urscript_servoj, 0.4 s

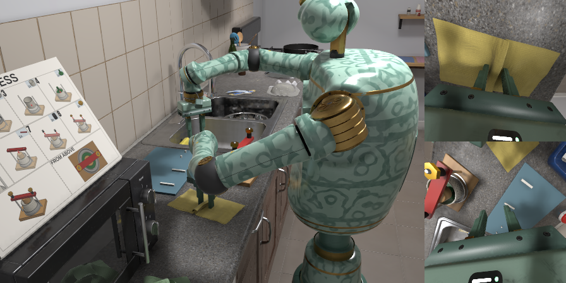R joints 95 39 -93 95 125 -107 -38, 484 -188 185, 0 0 -100, 78 63 0, 38. L joints 68 10 -90 86 97 -102 -1, 413 -2 13, 0 0 -100, -94 34 0, 29. Torso joints 429. Base. Camera 128 1126 726, 20 -90 -39, -98 -21 -4
servoj([1.6623, 0.6734, -1.6238, 1.6646, 2.1904, -1.8618, -0.6665]) # right
rq_move(167) # right
servoj([1.1877, 0.1806, -1.5659, 1.5055, 1.6899, -1.7777, -0.0159]) # left
rq_move(188) # left
set_torso([0.429])
set_base([0.000, 0.000, 0.0000])

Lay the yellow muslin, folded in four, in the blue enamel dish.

servoj([1.6618, 0.6717, -1.6235, 1.6602, 2.1911, -1.8624, -0.6689]) # right
servoj([1.1794, 0.1841, -1.5656, 1.5026, 1.6795, -1.7680, -0.0254]) # left
rq_move(205) # left
set_base([0.000, 0.000, -0.0003])
